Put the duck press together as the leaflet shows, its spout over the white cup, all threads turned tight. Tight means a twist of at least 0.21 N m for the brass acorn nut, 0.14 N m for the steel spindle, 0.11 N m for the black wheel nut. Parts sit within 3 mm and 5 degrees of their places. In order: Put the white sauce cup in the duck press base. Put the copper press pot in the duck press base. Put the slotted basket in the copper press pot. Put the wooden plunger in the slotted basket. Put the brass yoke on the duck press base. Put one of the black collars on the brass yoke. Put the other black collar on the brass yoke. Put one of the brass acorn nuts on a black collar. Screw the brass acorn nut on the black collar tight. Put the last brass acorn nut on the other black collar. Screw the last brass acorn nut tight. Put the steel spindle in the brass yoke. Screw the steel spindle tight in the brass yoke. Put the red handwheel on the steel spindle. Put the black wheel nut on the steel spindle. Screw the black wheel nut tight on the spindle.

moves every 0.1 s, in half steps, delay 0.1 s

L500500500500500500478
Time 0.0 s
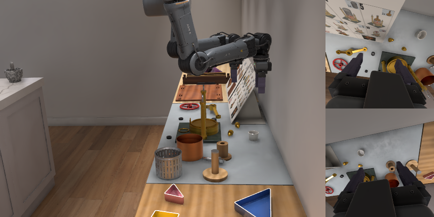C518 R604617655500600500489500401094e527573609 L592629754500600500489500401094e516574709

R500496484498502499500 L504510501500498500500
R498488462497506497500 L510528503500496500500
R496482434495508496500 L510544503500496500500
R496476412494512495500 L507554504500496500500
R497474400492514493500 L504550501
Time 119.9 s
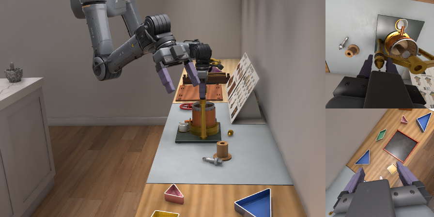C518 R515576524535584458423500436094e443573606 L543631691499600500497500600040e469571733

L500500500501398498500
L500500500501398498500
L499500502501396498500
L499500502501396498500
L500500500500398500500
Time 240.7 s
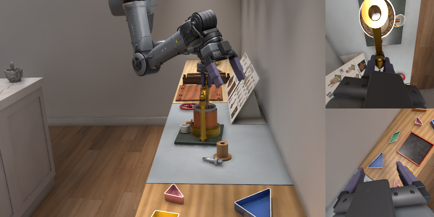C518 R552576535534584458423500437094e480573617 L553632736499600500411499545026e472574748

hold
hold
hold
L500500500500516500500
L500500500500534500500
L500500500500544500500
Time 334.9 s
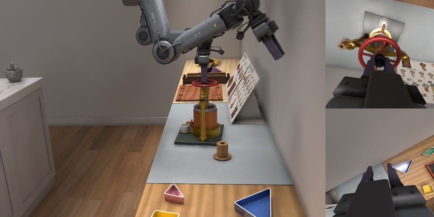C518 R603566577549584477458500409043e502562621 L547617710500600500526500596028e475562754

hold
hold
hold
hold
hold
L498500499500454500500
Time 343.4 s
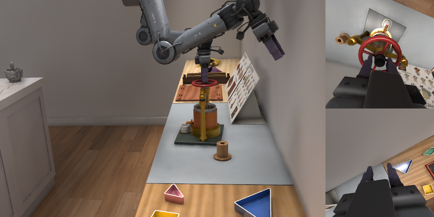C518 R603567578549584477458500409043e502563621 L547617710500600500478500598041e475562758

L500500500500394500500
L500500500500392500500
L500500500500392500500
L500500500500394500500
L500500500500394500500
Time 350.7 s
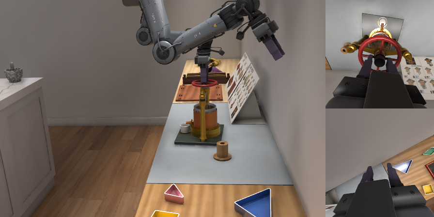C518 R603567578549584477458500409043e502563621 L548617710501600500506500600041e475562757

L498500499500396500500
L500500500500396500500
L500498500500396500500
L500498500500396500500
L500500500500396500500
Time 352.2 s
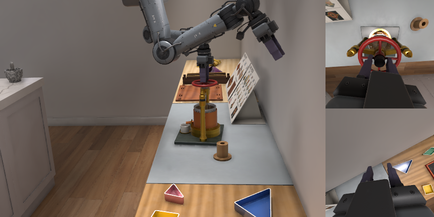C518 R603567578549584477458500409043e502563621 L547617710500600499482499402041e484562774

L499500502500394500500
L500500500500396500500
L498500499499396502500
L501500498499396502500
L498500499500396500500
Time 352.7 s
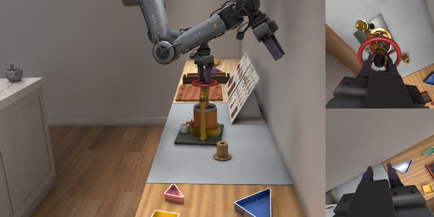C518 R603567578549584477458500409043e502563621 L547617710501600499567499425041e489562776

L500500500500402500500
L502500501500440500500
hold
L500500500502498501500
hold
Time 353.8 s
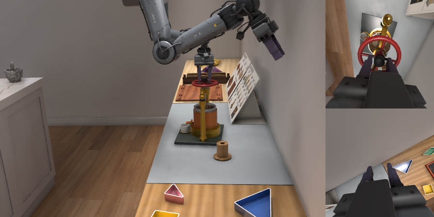C518 R603567578549584477458500409043e502563621 L547617710500600500599500483031e495562777

hold
L500500500498508499500
L500500500498544499500
L501500498500582500500
L501500498500598500500
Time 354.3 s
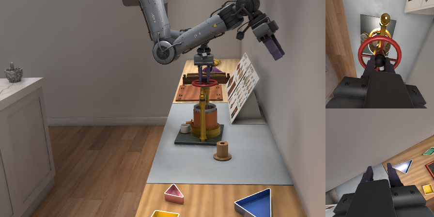C518 R603567578549584477458500409043e502563621 L547617710500600500592500461028e492562776

L501500498500602500500
L501500498498602499500
L501500498498600499500
L501500498501600498500
L501500498498600499500
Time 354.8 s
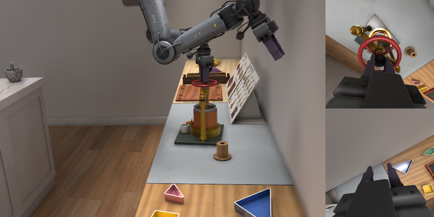C518 R603567578549584477458500409043e502563621 L547617710500600500520500402028e486562775

L501500498498602499500
L501500498501602498500
L501500498498600499500
L501500498498600499500
L501500498500602500500
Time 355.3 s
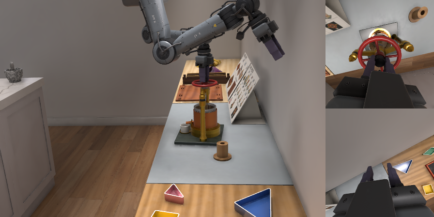C518 R603567578549584477458500409043e502563621 L547617710500600500430500429028e480562771

L501500498500600500500
L501500498498600499500
L501500498498600499500
L501500498500602500500
L501500498500594500500
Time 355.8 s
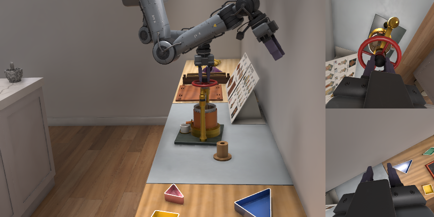C518 R603567578549584477458500409043e502563621 L547617710500600500402500518028e477562765

L501500498498558499500
hold
hold
hold
L501500498500512500500
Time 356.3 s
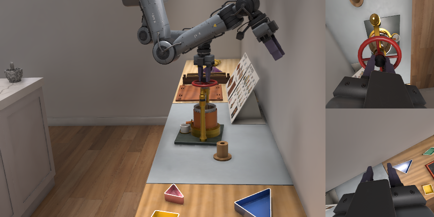C518 R603567578549584477458500409043e502563621 L547617710500600500414500551028e476562764

L501500498500522500500
L501500498498526499500
L501500498498526499500
L501500498500526500500
L501500498500526500500
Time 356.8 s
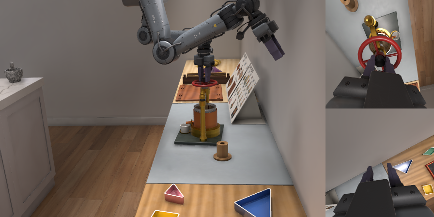C518 R603567578549584477458500409043e502563621 L547617710500600500426500567028e476562762

L501500498498528499500
L501500498498528499500
L501500498500526500500e500498503
L501500498498526499500
L501500498498520499500
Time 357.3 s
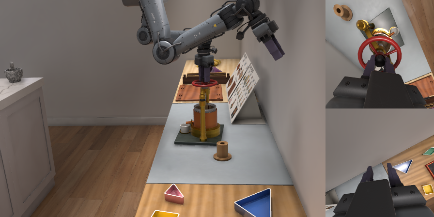C518 R603566578549584477458500409043e502562621 L547617710500600500444500583028e476562762

L500500500500500500500
hold
hold
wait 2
L500500500500502500500
L500500500500516500500
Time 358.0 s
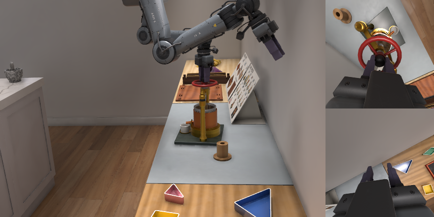C518 R603567578549584477458500409043e502562621 L547617710500600500447501585028e476562762

L500500500500534500500
L500500500500544500500
L500500500500546500500
L500500500500544500500
L500500500500544500500
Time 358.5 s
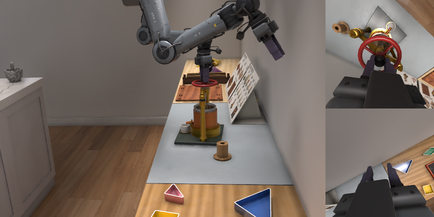C518 R603566578549584477458500409043e502562621 L547617710500600500476500597029e475562760

L500500500500544500500
L500500500500542500512
L498500499500540500500
L497500500500536500500
L500500500500530500500
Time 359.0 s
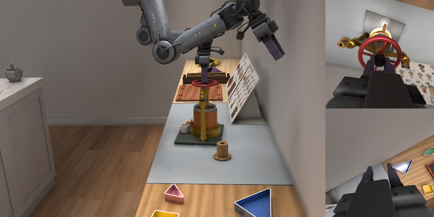C518 R603567578549584477458500409043e502562621 L547617710500600500516500599029e475562756

L500500500500526500500
L500500500500522500500
L500500500500516500500
hold
hold
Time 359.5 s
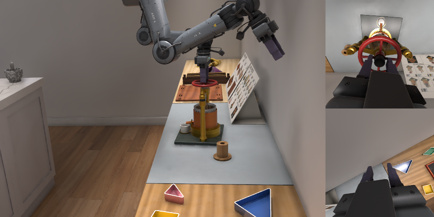C518 R603567578549584477458500409043e502562621 L547617710500600500532500595041e475562755

L500500500500460500500
L500500500500422500500
L500500500500410500500
L500500500500408500500
L500500500500408500500
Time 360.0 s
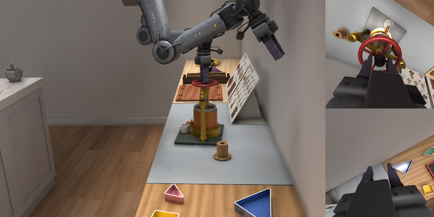C518 R603567578549584477458500409043e502562621 L547617710500600500469500595041e476562760

L500500500500408500500
L500500500500408500500
L500500500498408499500
L500500500498408499500
L500500500500408500500
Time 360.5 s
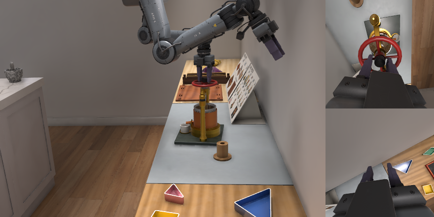C518 R603567578549584477458500409043e502562621 L547617710501600499407501536041e477561766

L500500500500408500500
L500500500500414500500
L500500500500448500500
L500500500500482500500
hold
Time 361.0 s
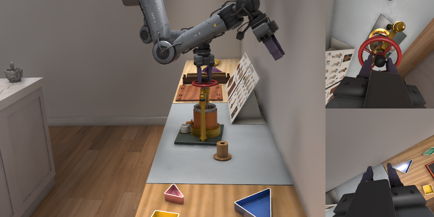C518 R603567578549584477458500409043e502562621 L547617710501600500403501477041e479561770

hold
L500478500
L498456499500504500529
L482452490500516500500
L463462479500526500500
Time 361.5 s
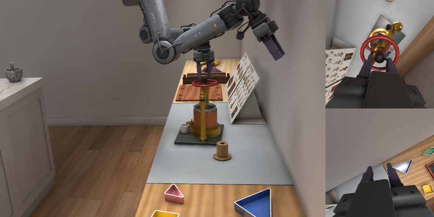C518 R603566578549584477458500409043e502562621 L547611710501600500402501480041e478561769

L438486471502530501500
L419510465502530501500
L408524469500522500500
L408532472499512502500
L419534459499502502500
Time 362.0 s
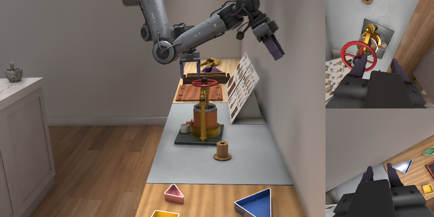C518 R603567578549584477458500409043e502562621 L524612701501600500400501504070e481559780

L433530440499492502500
L460522421499482502500
L484512408499474502500
L501502416500472500500
L504500437500474500500
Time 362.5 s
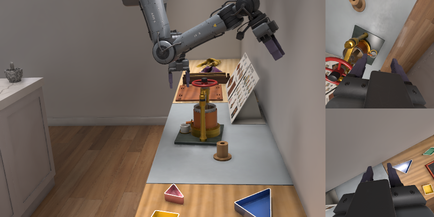C518 R603566577549584477458500409043e502562621 L515617680501600500401501487070e493564768

L504500461497482500500
L504500480497490500500
L501500493500496500500
L500500497500498500500
hold
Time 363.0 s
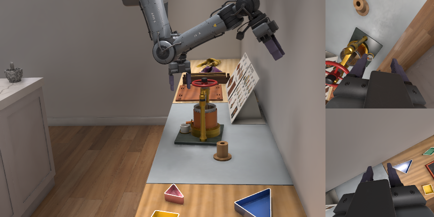C518 R603567578549584477458500409043e502562621 L515617675501600500403500477070e495565763

hold
hold
hold
hold
hold
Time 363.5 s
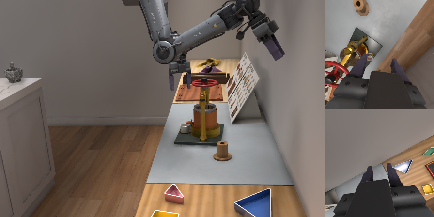C518 R603567578549584477458500409043e502562621 L515617675500600500403500477070e495565763

hold
hold
hold
hold
hold
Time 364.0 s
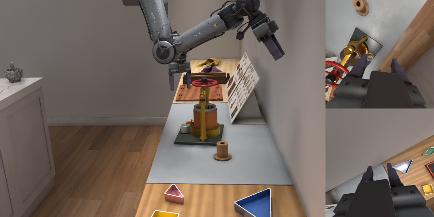C518 R603567578549584477458500409043e502562621 L515617675500600500403500477070e495564763

done
